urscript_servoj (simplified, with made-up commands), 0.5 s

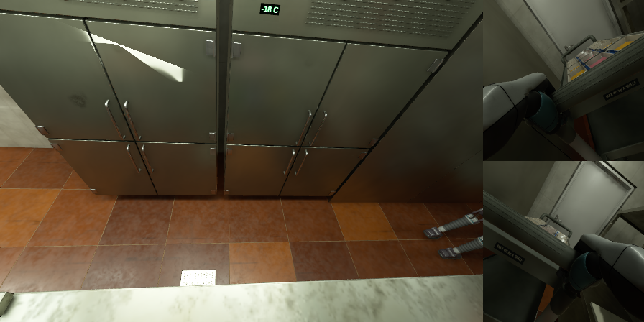R joints 21 8 -10 106 -8 -53 19, 755 -169 31, 47 -1 -88, 88 -5 47, 0, tips 16 59 147, 30 60 154, 6 79 150. L joints 29 15 -20 102 -4 -62 26, 781 161 37, 37 5 -93, -93 -1 -37, 0, tips 18 -50 150, 30 -59 153, 4 -57 152. Torso joints 558. Base. Camera -2383 -469 1108, 14 64 -75, 99 -11 9
right: servoj([0.3620, 0.1379, -0.1818, 1.8554, -0.1336, -0.9259, 0.3320])
right: rq_move(255)
right: set_thumb([0.016, 0.059, 0.147])
right: set_index([0.030, 0.060, 0.154])
right: set_middle([0.006, 0.079, 0.150])
left: servoj([0.5114, 0.2697, -0.3446, 1.7791, -0.0727, -1.0770, 0.4461])
left: rq_move(255)
left: set_thumb([0.018, -0.050, 0.150])
left: set_index([0.030, -0.059, 0.153])
left: set_middle([0.004, -0.057, 0.152])
set_torso([0.558])
set_base([0.000, 0.000, 0.0000])

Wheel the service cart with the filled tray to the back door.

right: servoj([0.3575, 0.1631, -0.1882, 1.8683, -0.0908, -0.9174, 0.3128])
right: set_thumb([0.027, 0.088, 0.133])
right: set_index([0.028, 0.033, 0.140])
right: set_middle([0.006, 0.080, 0.150])
left: servoj([0.5020, 0.2749, -0.3425, 1.7987, -0.0702, -1.0830, 0.4453])
left: set_thumb([0.027, -0.084, 0.134])
left: set_index([0.028, -0.032, 0.139])
left: set_middle([0.007, -0.048, 0.147])
set_base([0.041, -0.002, -0.0007])
